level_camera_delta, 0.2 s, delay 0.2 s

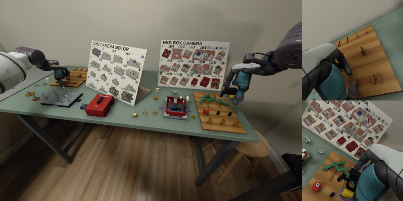R 349 284 403, 0 100 1, 15 -1 99, 56, tips 22 6 154, 22 110 155, 9 55 79. L -602 402 708, 0 100 4, 15 4 -99, 16, tips 24 -32 133, 26 -84 135, 9 -54 93. Base. Head 9 39. Camera 421, 0 63 78, 100 0 0

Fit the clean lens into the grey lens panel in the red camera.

R500500500500500500485t500515500i501485500m500500501 L500504500500500500500t500500500i500500500m500500499 B500500500 E500500
